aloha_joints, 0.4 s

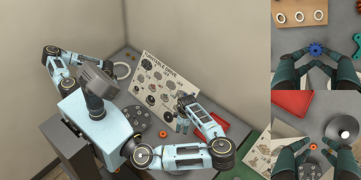R joints 115 53 -122 123 -84 72 35, 393 -189 152, 0 0 -100, -87 -50 0, 30, tips 19 -23 131, 19 23 131, -19 23 131, -19 -23 131. L joints 87 81 -115 124 73 -68 -48, 353 320 41, 0 0 -100, 8 100 0, 29, tips 18 22 130, 19 -24 131, -19 -6 125, -19 5 125. Torso joints 672. Base. Camera -205 -506 1310, 42 45 -79, 70 -71 -4
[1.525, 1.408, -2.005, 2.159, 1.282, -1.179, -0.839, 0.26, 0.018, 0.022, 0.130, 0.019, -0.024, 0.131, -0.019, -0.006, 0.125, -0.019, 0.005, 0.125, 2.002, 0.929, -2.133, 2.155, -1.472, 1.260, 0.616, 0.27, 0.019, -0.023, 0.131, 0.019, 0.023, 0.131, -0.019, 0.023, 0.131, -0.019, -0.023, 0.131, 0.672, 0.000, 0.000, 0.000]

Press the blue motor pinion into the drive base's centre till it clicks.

[1.543, 1.426, -1.984, 2.180, 1.302, -1.214, -0.846, 0.13, 0.018, 0.000, 0.122, 0.019, 0.011, 0.115, -0.019, 0.007, 0.118, -0.019, -0.008, 0.118, 2.002, 0.929, -2.133, 2.155, -1.473, 1.260, 0.616, 0.27, 0.019, -0.022, 0.131, 0.019, 0.024, 0.131, -0.019, 0.022, 0.131, -0.019, -0.022, 0.131, 0.672, 0.000, 0.000, 0.000]
